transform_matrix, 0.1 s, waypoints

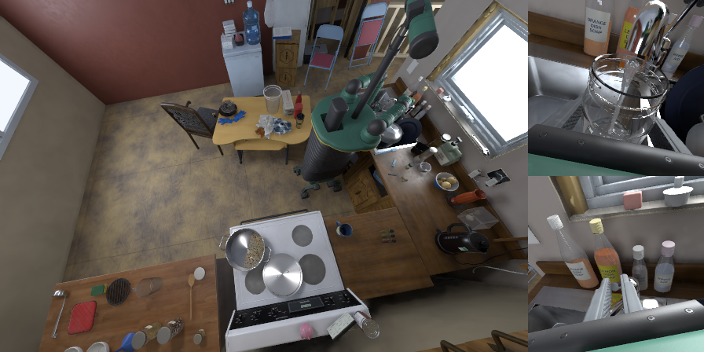R 759 210 200, 83 27 -48, 31 -95 1, 17. L 629 302 38, 90 -2 -43, -2 -100 0, 91. Base. Camera -770 -819 1528, 2 40 -92, 98 -19 -7
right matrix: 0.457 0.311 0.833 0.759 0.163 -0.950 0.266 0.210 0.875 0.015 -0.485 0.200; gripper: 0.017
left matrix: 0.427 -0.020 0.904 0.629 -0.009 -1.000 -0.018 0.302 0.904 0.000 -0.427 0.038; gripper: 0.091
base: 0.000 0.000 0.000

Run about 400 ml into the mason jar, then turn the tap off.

right matrix: 0.450 0.324 0.832 0.760 0.155 -0.946 0.285 0.214 0.880 0.001 -0.476 0.203; gripper: 0.000
left matrix: 0.423 -0.016 0.906 0.628 -0.006 -1.000 -0.015 0.303 0.906 0.001 -0.423 0.040; gripper: 0.081
